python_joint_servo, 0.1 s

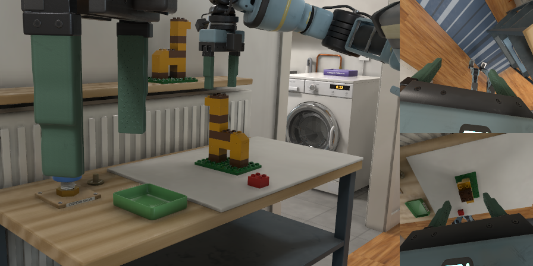R joints 140 72 -92 93 -83 106 -126, 482 -480 1004, 0 0 -100, -53 -85 0, 75. L joints -5 127 49 107 120 -87 42, 464 316 1042, 0 0 -100, 0 -100 0, 110. Torso joints 352. Base. Camera 354 602 1103, 16 -97 -20, -99 -16 3
right.servo_j([2.448, 1.262, -1.611, 1.626, -1.455, 1.845, -2.207])
right.gripper.move(0.075)
left.servo_j([-0.090, 2.217, 0.859, 1.870, 2.090, -1.525, 0.737])
left.gripper.move(0.110)
torso.move(0.352)
base.move(0.000, 0.000, 0.000)

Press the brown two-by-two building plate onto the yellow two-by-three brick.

right.servo_j([2.498, 1.303, -1.556, 1.723, -1.420, 1.885, -2.139])
left.servo_j([-0.090, 2.217, 0.859, 1.871, 2.090, -1.526, 0.738])
